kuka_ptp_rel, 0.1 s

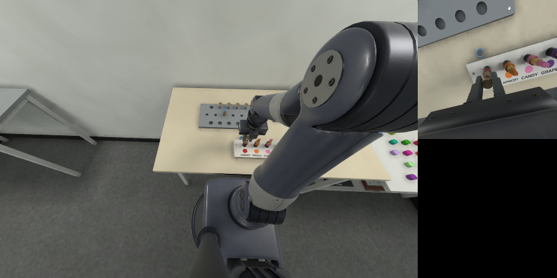R joints 3 17 119 0 45 -3, 350 -17 84, 0 -1 -100, 0 -100 1, 22. Torso joints 505. Base. Camera 7 156 664, 50 2 -87, 4 -100 0

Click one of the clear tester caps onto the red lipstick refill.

GRIP(0.0)
